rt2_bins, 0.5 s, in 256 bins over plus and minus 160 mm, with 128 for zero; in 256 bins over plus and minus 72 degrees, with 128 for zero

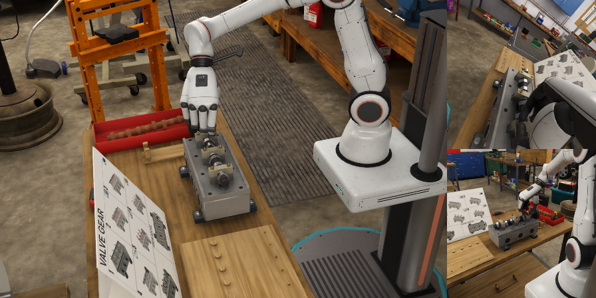R 520 -95 150, -1 0 -100, 29 96 0, 0, tips 24 53 154, 26 78 156, 9 62 104, -14 57 93, -30 55 83. Base. Camera 758 1172 958, -17 -81 -56, -97 24 -5

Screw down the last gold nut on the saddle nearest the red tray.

0 127 126 129 128 128 46 255 128 131 127 128 126 128 128 128 123 128 129 124 128 129 124 128 128 128
